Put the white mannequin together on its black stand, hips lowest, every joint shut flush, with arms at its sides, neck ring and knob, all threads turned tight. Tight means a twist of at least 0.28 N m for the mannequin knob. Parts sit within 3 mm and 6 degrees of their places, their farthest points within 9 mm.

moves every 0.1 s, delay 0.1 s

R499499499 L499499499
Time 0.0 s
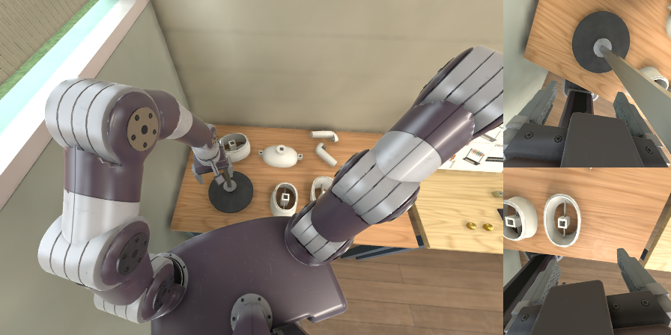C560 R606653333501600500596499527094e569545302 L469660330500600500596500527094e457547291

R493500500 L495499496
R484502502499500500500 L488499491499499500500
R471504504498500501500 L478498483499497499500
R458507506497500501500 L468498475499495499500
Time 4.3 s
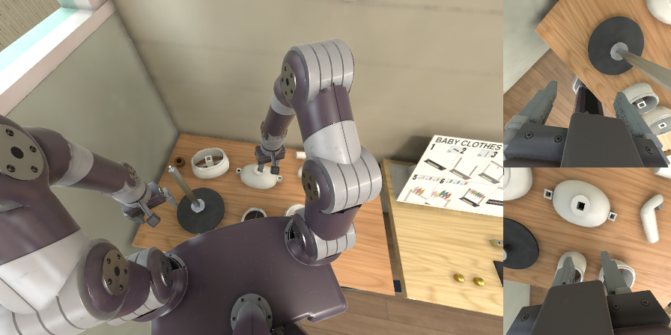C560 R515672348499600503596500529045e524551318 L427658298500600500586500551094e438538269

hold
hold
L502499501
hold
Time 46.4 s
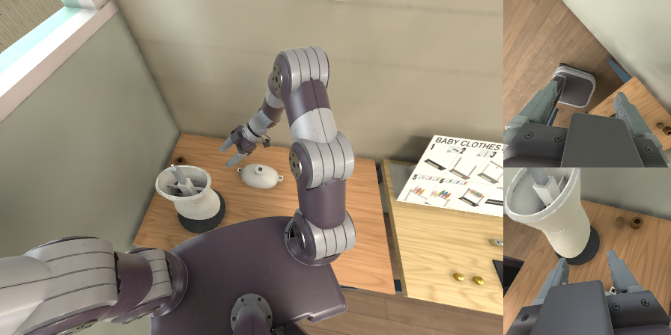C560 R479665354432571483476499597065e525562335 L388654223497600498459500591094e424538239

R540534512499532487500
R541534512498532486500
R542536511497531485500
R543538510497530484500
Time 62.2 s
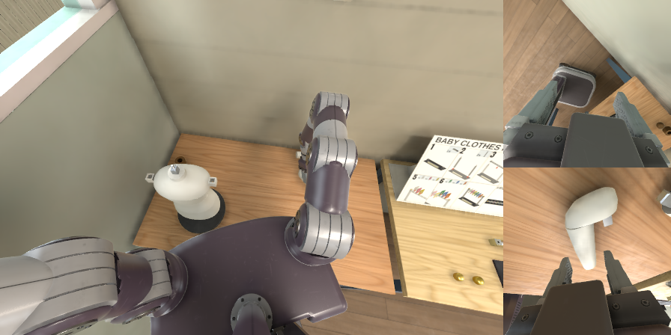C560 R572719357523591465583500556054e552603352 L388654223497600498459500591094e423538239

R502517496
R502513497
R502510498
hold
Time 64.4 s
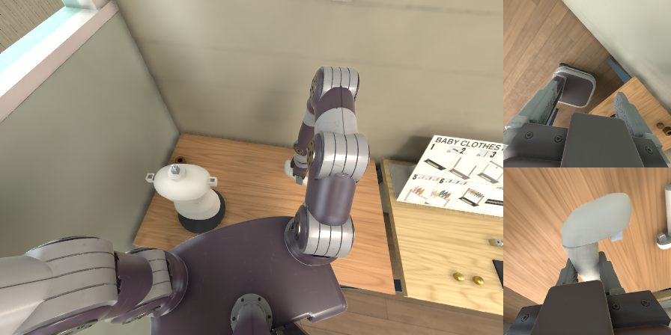C560 R551699349508600495536501593035e545573342 L388654223497600498459500591094e424538239

R464480486504477522500
R465482485502479521500
R464482482500480521500
R461477480499478522500
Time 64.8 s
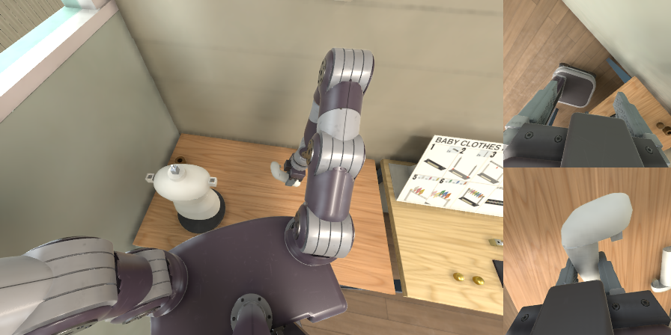C560 R535690343479598497503503600035e546565340 L388654223497600498459500591094e423538238

R458473478497474523500
R458471476494471523500
R461471476492470521500
R464471477491470519500
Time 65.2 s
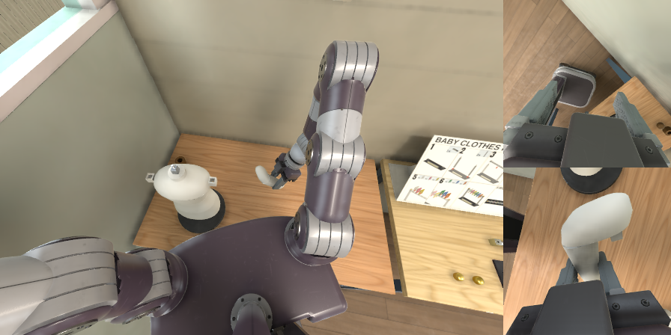C560 R517678333455586476461505592035e543560337 L388654223497600498459500591094e423538239

R466471477490470518500
R469471477488469516500
R471471478486468514500
R471471479484469511500
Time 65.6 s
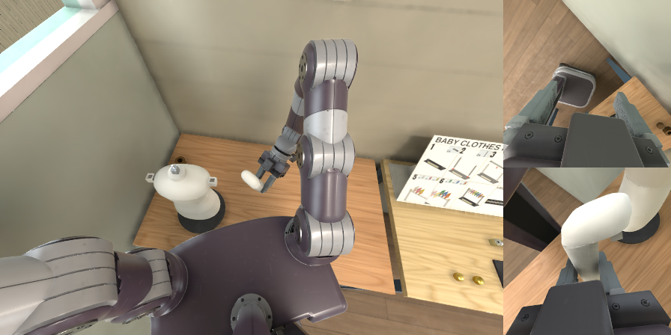C560 R502664322459566437419505558035e531560337 L388654223497600498459500591094e423538239

R470472480483470507500
R469473481482470502500
R470476483483473499500
R477483487487480498500
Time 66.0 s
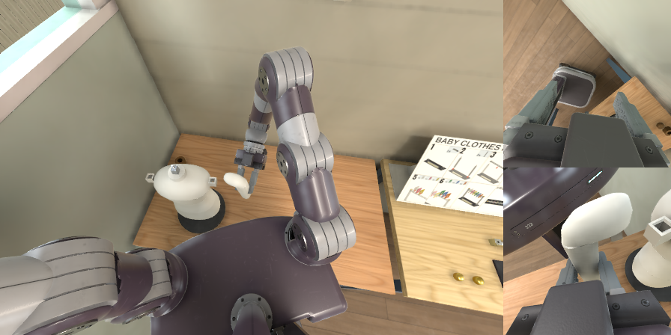C560 R489653314491547412403514518035e511565335 L388654223497600498459500591094e424538239

R485489491491487497500
R493495495495493498500
hold
hold
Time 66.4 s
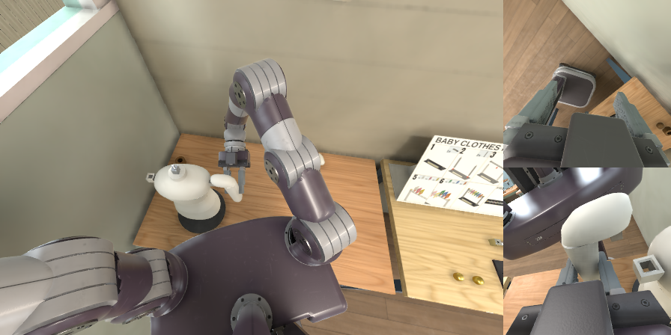C560 R486651312500541409402517508035e504569334 L388654223497600498459500591094e424538239

hold
R496503506
R492506513
R489508517501499500500
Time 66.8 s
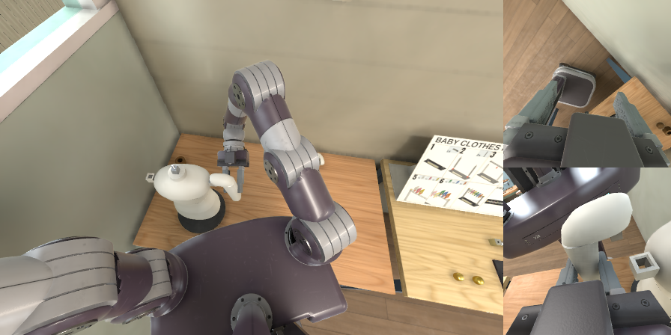C560 R484653315500541409402517508035e503571336 L388654223497600498459500591094e424538239

R489510517
R493511511
R497510505
R500509501
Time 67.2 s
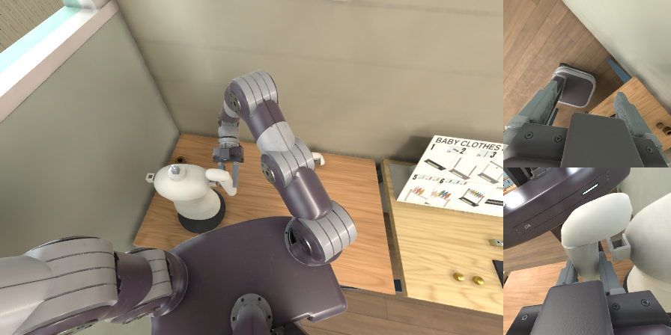C560 R481657320501542409402517507035e501578338 L388654223497600498459500591094e424538239

R501509500
R501509500500500499500
R501509500
R501509499
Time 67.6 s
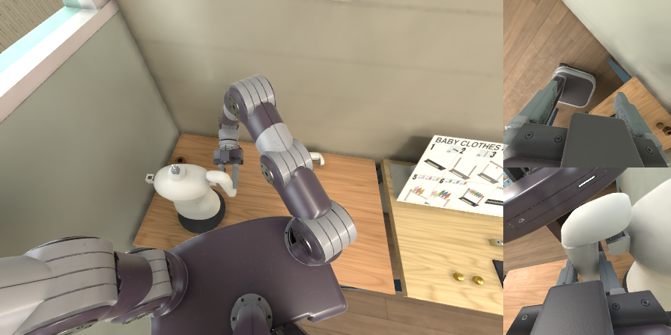C560 R480661320501542409402518507035e500581339 L388654223497600498459500591094e424538239

R501509499501501499500
R501508499501501498500
R501508499501500498500
R501508498501500497500
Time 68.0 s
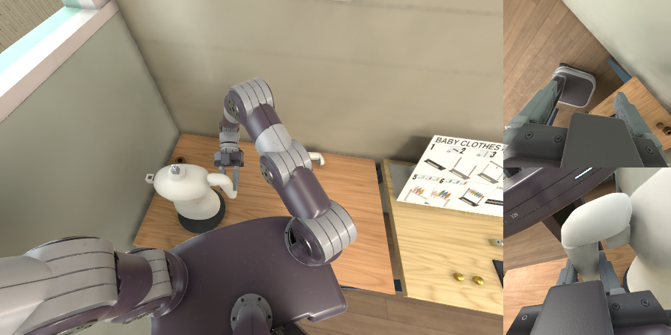C560 R480664320500542409402517508035e499583340 L388654223497600498459500591094e424538239

R502510498
R502513498502500495500
R503515498
R503515499502499494500
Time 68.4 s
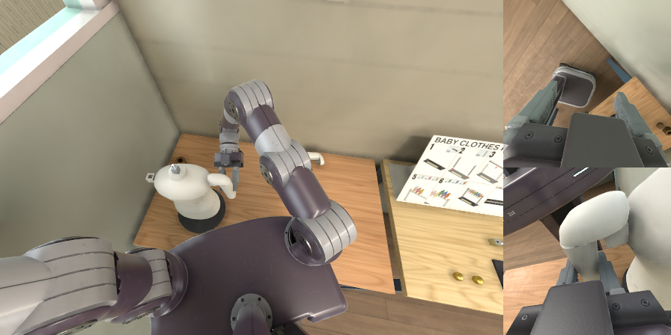C560 R480665321500542409402518508035e499584341 L388655223497600498459500591094e423538240

R503515499
hold
hold
R503511499502500496500
R503508500502500497500
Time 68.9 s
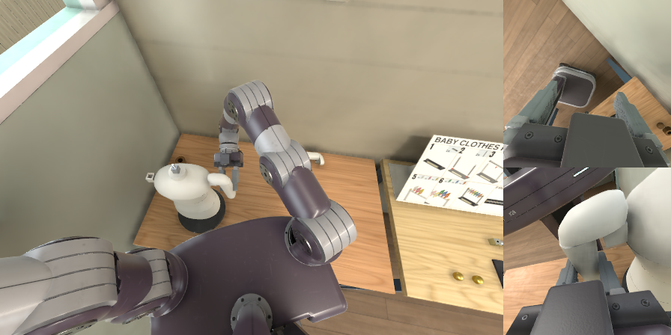C560 R480665321501542409402518507035e499585341 L388655223497600498459500591094e424538240

R503505500501500499500
R503502501501500500514
R503501501
hold
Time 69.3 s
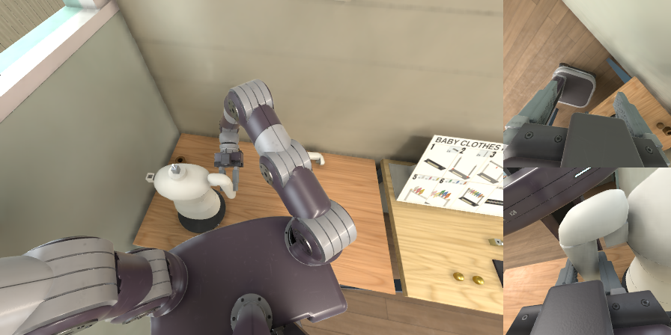C560 R481665320501542409402517507049e500584340 L388654223497600498459500591094e424538239

hold
R500499499
hold
R501500501 L501500501
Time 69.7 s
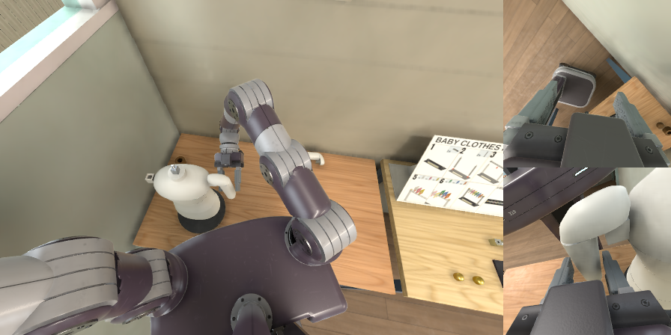C560 R481665320501542409402518507049e499584340 L388654223497600498459500591094e424538239

R502499505 L503500507500503499500
R502497512 L505500515501508498500
R502496522 L508501527501513496500
R503495531500501500500 L510502538501518495500
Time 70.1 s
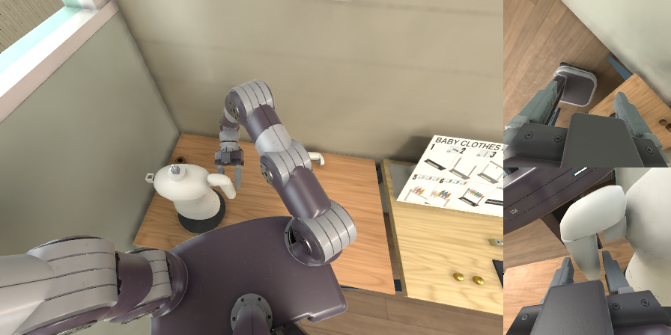C560 R481664326501543409402518507049e501586342 L389655230500600499470501595094e424538242

R505497535500507499500 L513503547501522495500
R508500534500514498500 L515504552501525495500
R512505528500524496500 L517503554502527496500
R515508521500532493500 L517503554502528497500
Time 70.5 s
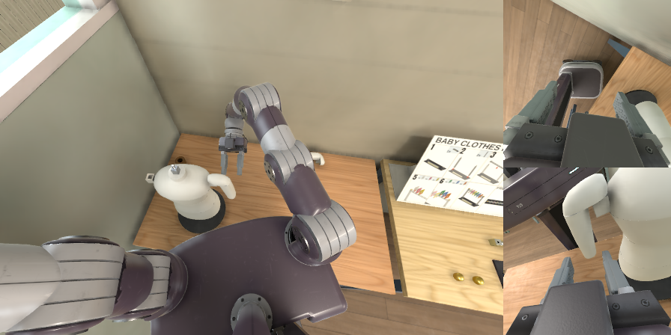C560 R483664339488543410405520522049e510590347 L394656248507600497501503600094e424538250

R517510519500535492500 L518502553502529499500
R517511520500535492500 L520502551503529500500
R517511520500535491500 L519502547504527502500
R518511520499535491500 L517502540505525504500
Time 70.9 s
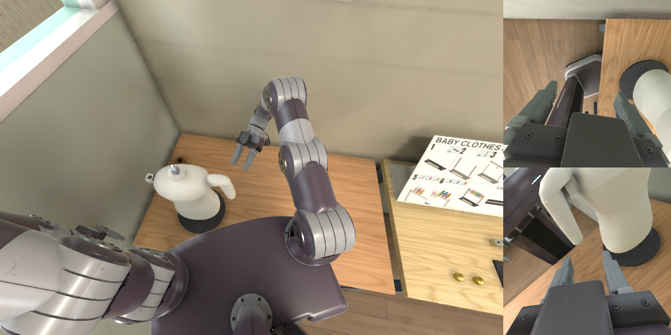C560 R490669348450546427431531566049e527586350 L401657271506600496542501591094e426538260

R519512520498535491500 L514501529505520504500
R520513520498535491500 L510500519504513503500
R521512520498535490500 L505499510503506501500
R522513520497534490500 L501499503501502500500
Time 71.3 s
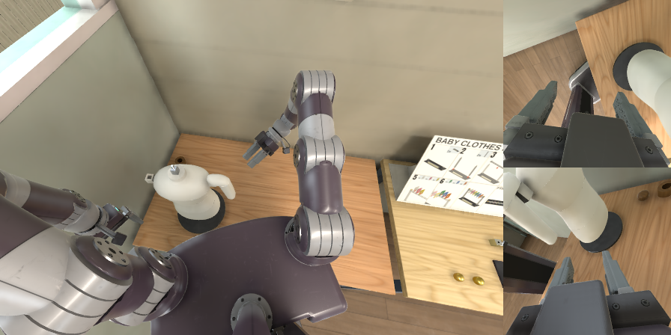C560 R498674357425552459479540589049e542582349 L406658282500600499564501577094e430538263

R522513519495534489500
R523513519495534489500
R524514518494534489500
R525514517493533489500
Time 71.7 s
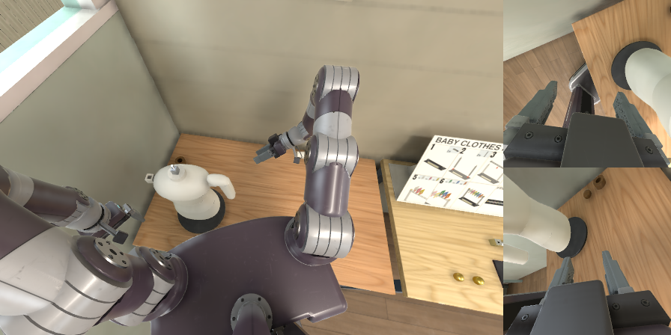C560 R509681367423564500538546580049e550578347 L406658282500600500565500576094e430538263

R526514516492533489500
R527514515492533489500
R528514514492533488500
R530514514491533488500
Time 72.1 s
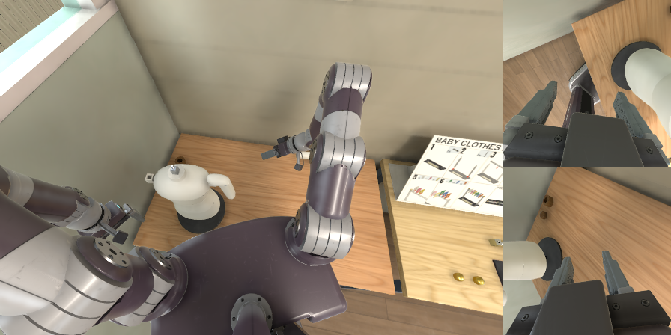C560 R521688374442577526578544544049e552575345 L406658283500600500564500576094e429538263

R531513514491533488500
R532512514491533488500
R532512513491533489500
R532511513491533489522
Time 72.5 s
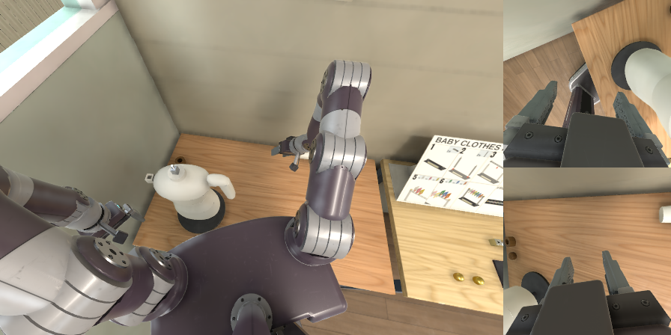C560 R536694380471589535594533494049e550575345 L406658283500600500564500576094e430538263

R532510512491534490500
R532509511490534492500
R530510510489534494500
R529510510489534497500
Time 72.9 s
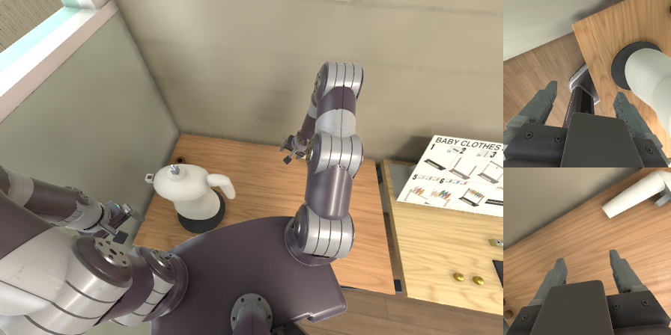C560 R550699384499596527580517443071e547577347 L406658283500600500564500576094e430538263

R528511509490534500500
R527512510490534503500
R525514509490533507500
R524516506490533509500
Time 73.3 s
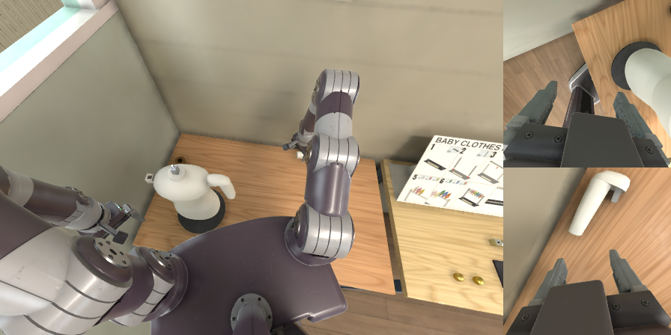C560 R561705387503599510541508409071e552586349 L406658282500600500564500576094e430538263

R521515506492531512500
R518513506494528513500
R513509505496521512500
R509505504498514509500 L500500499
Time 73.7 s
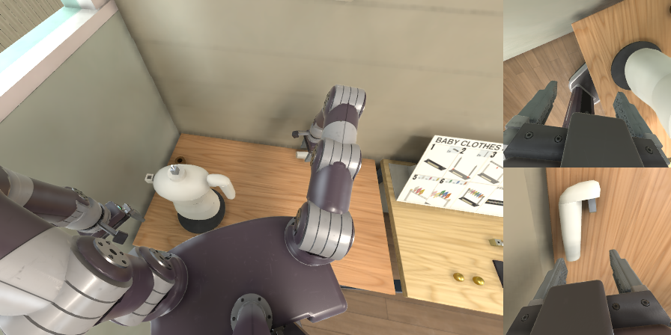C560 R569711390487599500500500400071e563599350 L406658282500600500564500576094e429538263

R504502502500507505500
hold
hold
hold
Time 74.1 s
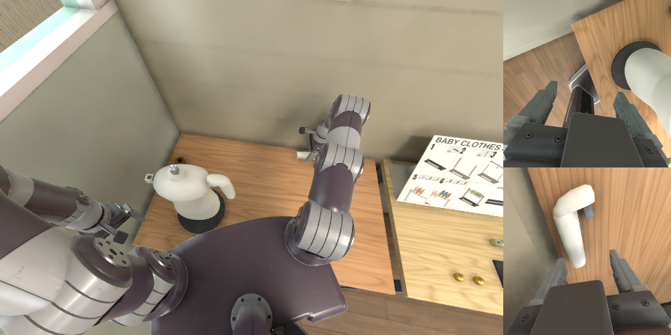C560 R570712391482598501493500400071e565601349 L406658282500600500564500576094e429538263

hold
hold
R500498498
hold
hold
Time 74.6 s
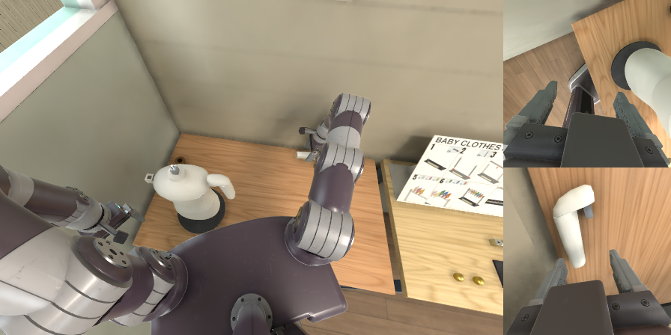C560 R570711390482598501494500400071e565600349 L406658282500600500564500576094e429538263

hold
R501505504500501500500
R503511508
R504517507
R503521504500501499500
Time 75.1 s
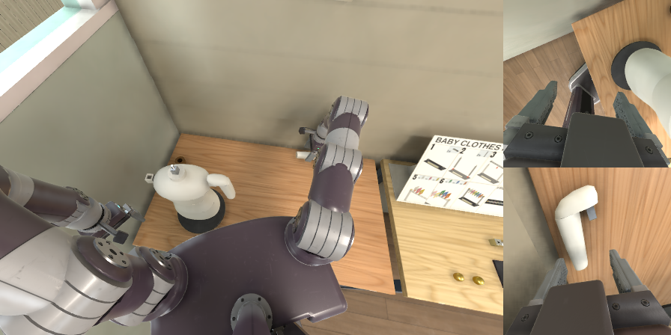C560 R571716393482598501493500400071e565607350 L406658282500600500564500576094e429538263

R502522501
R502519499
R502515499
R501511499
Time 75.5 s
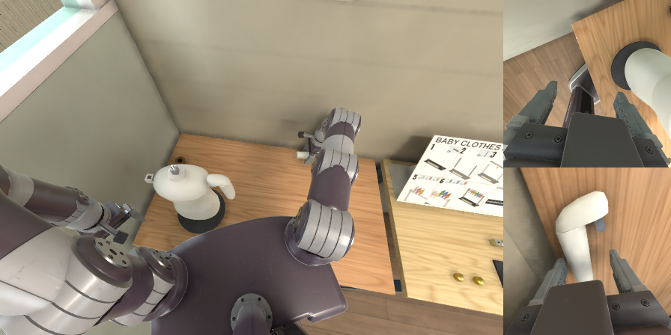C560 R572724393483599501492499400071e565617349 L406658282500600500564500576094e429538263

R500505499
hold
R500499500
R500499500500500500460
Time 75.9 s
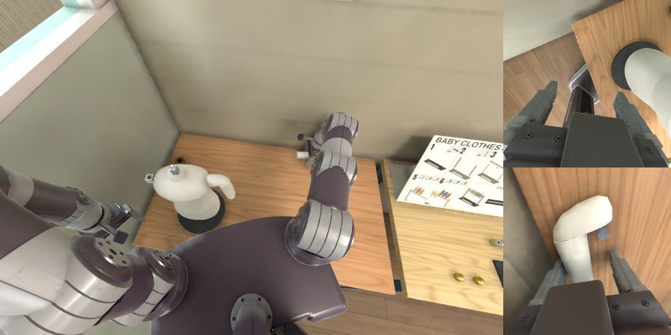C560 R573727393483599501492500400071e565618349 L406658282500600500564500576094e429538263

R500499499500500500460
R500499499500500500461
hold
hold
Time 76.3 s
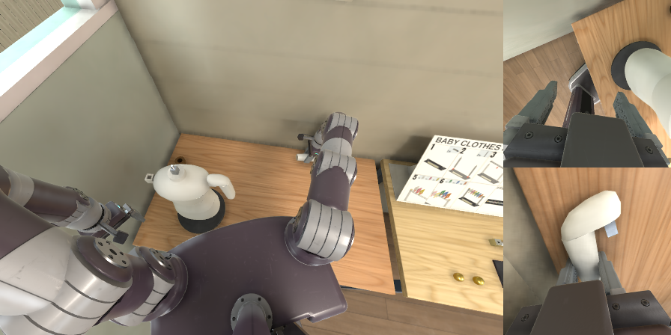C560 R573727393483599501492500400035e565619349 L406658282500600500564500576094e429538263

hold
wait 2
R499492497
R498483494
R497474493500499500500
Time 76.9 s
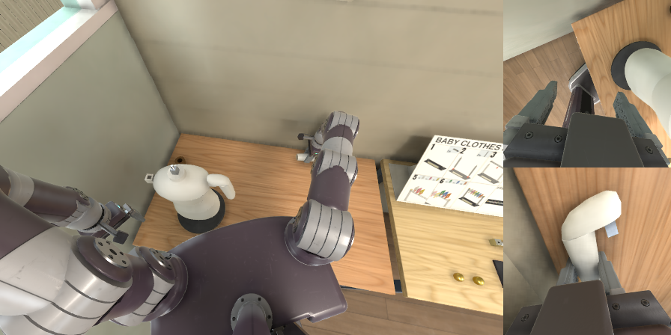C560 R572724392483599501492500400035e566614349 L406658282500600500564500576094e429538263

R495469490
R491464487499498501500
R486461484499497501500
R481460482499497501500
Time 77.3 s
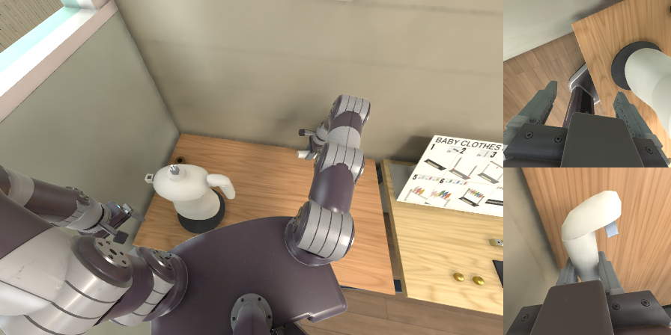C560 R569709387483598501495500400035e564596349 L406658282500600500564500576094e429538263

R478460481499497500500
R479462481499496500500
R481465483
R486473487500498501500
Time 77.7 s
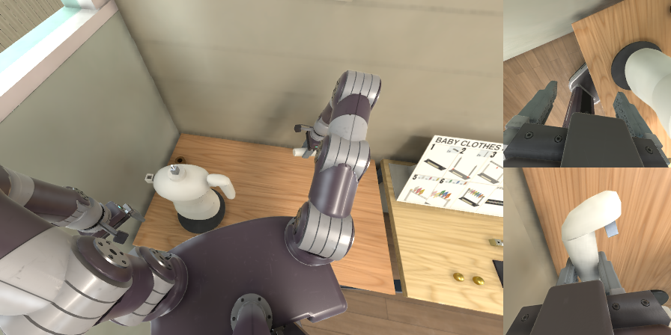C560 R559692380483599500499500400035e559578345 L406658283500600500564500576094e429538263

R490482491500498500500
R495491495
hold
hold
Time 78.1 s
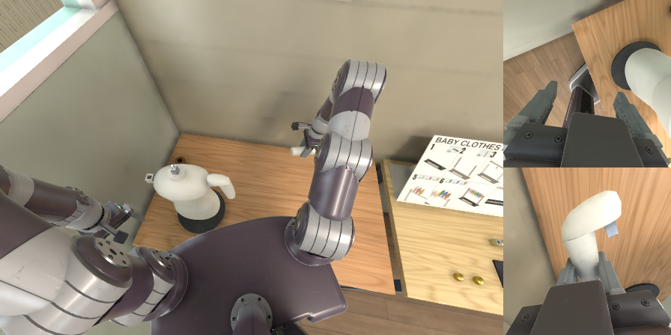C560 R558689378483599500501500400035e557573343 L406658283500600500564500576094e429538263

hold
hold
B498502500
B491507500
B480513500
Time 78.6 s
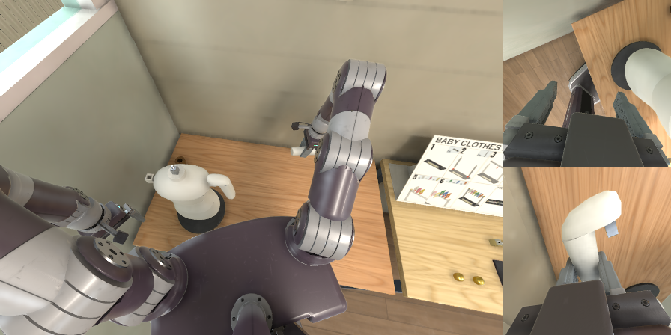C560 R557689377483599499501500400035e556573341 L406658282500600500564500576094e429538261

R498496496501500500500 B470520500
B462526500
B456531500
B451535501
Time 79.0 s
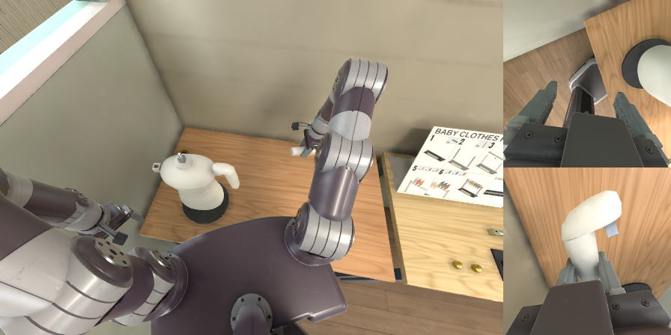C560 R557688377483598500501500400035e557573342 L406658282500600500564500577094e429538262

B448537501
B448536500
R500499499 B450535500
B454532500
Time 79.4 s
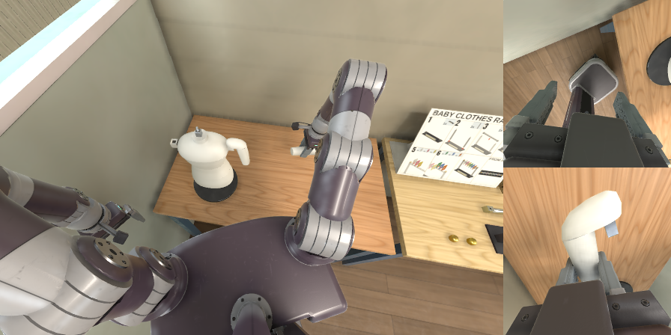C560 R558688378483598500501500400035e557573343 L406658283500600500564500576094e430538263

B460528500
B467523500
B476517500
B486510500
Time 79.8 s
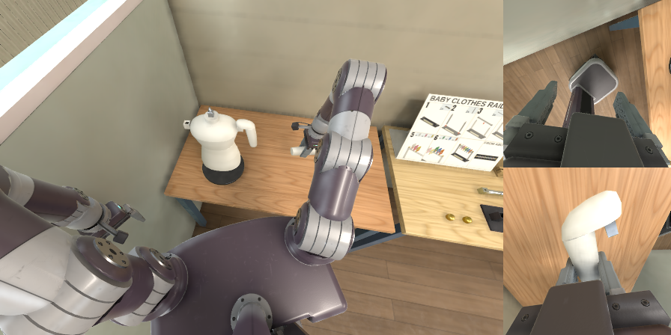C560 R558688378483599500501500400035e557573343 L406658283500600500564500576094e429538263

hold
hold
hold
hold
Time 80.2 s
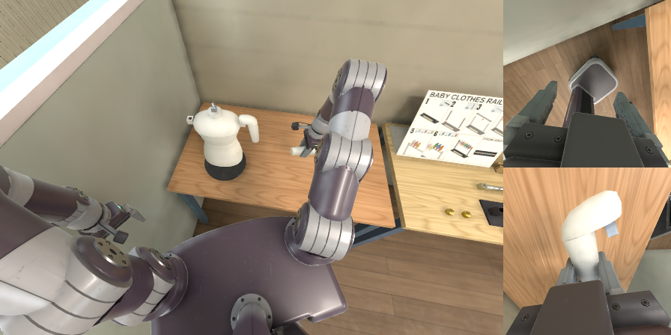C560 R557689378483598500501500400035e557573342 L406658282500600500564500576094e429538262

hold
hold
hold
hold
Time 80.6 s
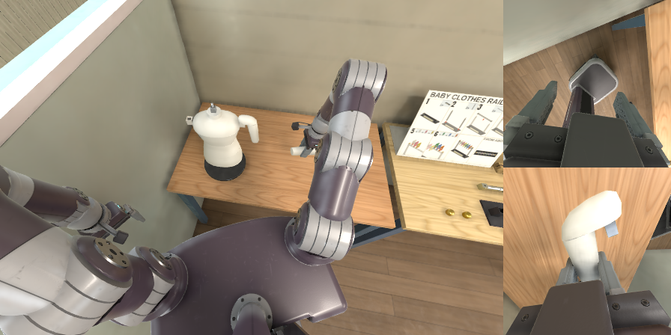C560 R558689378483598500501500400035e557573343 L406658283500600500564500576094e429538263

R495493505503499500500
R488485510506497500500
R479475515510496500500
R472468521513495499500
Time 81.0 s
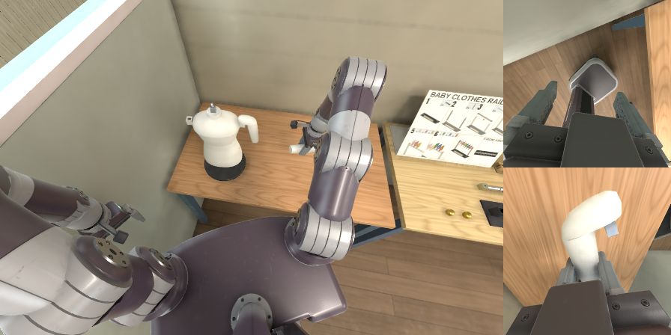C560 R554685381483598505504506400035e553568340 L406658282500600500564500576094e429538263

R468463524515494499500
R466462525517494498500
R466461525518495497500
R465461525517495496500
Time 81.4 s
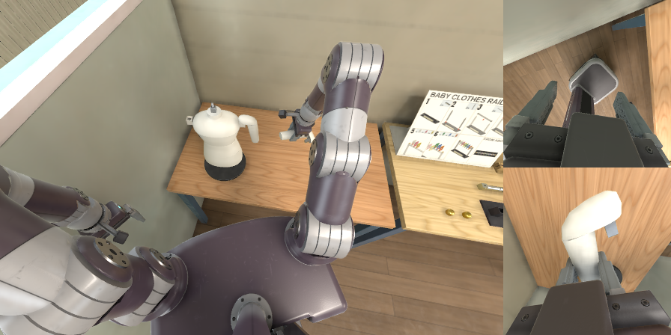C560 R540669392485595527513529405035e543557334 L406658283500600500564500576094e430538263

R464462524517495496500
R464462523518495496500
R463461521517495495500
R461461519517495495500
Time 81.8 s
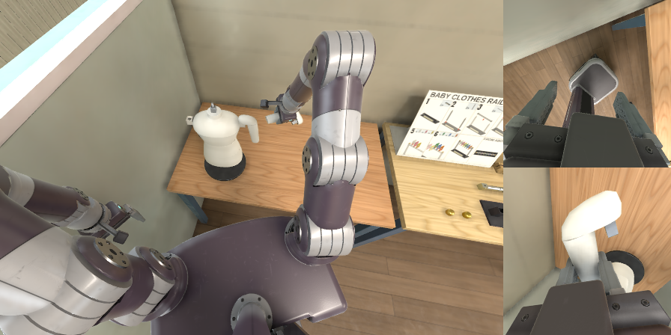C560 R522651404489584552523553419035e533550327 L406658283500600500564500576094e430538263

R459462517516494494500
R458463514516493494500
R455465511515491493500e481496486
R453467508513490492500e481497489
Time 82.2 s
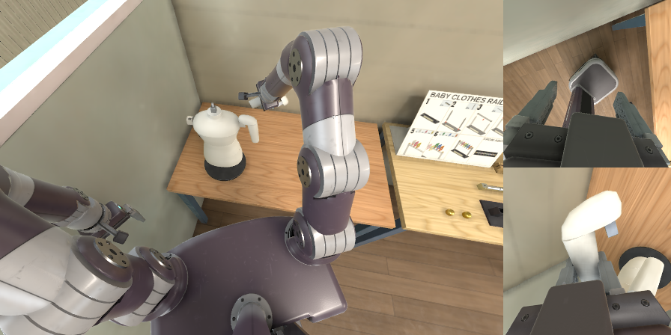C560 R506637410490573568535567434035e524548320 L406658283500600500564500576094e430538263

R452469506512490491500
R451472504512489490500
R449476501511489490500
R448479499510490489500
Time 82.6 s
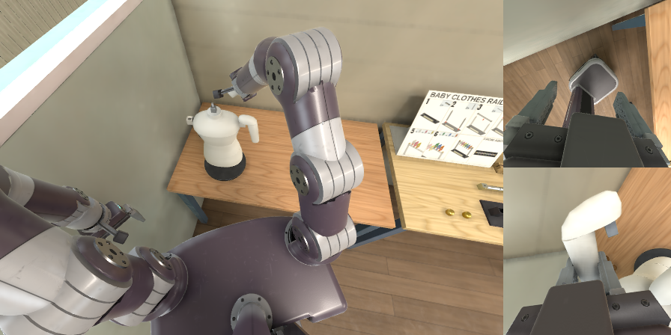C560 R482624412488560579556570455035e515547317 L406658283500600500564500576094e430538263

R447485496510491489500
R447489494510492488500
R447494493510494488500
R447499491511495488500
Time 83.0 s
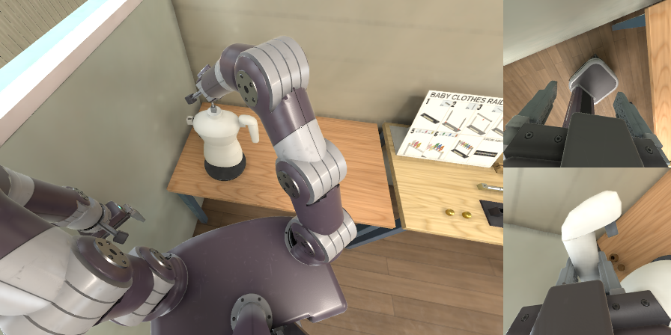C560 R458619410489550586572563472035e502552316 L406658283500600500564500576094e430538263

R449506489512496487500
R453512488512498486500
R459518488511499485500
R465523488511499484500
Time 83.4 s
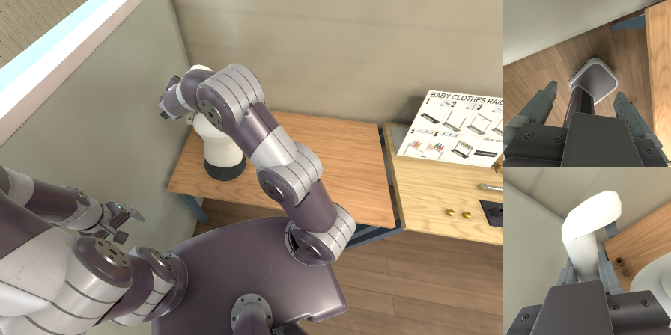C560 R440623406495539592584552483035e486566315 L407658283500600500564500576094e430538263

R472528488510499484500
R478530488510499484500
R484531489509499484500
R489530490508499485500
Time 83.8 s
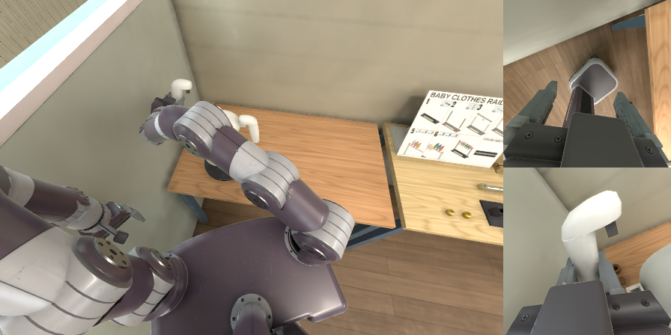C560 R428636401502525597594531490035e473585313 L407658283500600500564500576094e430538263

R493524491506500489500
R496517494504500492500
R499508496
hold
